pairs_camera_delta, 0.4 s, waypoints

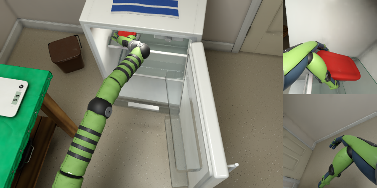R 407 417 1055, 32 -56 76, 93 33 -15, 118, tips 15 -28 141, 23 110 144, 6 110 144. L -74 -335 1518, 12 -47 87, 99 6 -11, 93, tips 16 12 144, 23 -97 144, 6 -96 144. Camera 1776, -7 -43 -90

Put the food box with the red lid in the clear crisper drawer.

R: position x=+1 y=+0 z=+0 rotation rx=+0.1 ry=-0.2 rz=-0.4 | L: position x=+0 y=+0 z=+0 rotation rx=+0.6 ry=-0.3 rz=-0.4 grip=-9 thumb thumb_x=-1 thumb_y=-9 thumb_z=+4 index index_x=+0 index_y=+5 index_z=+1 middle middle_x=+0 middle_y=+5 middle_z=+0
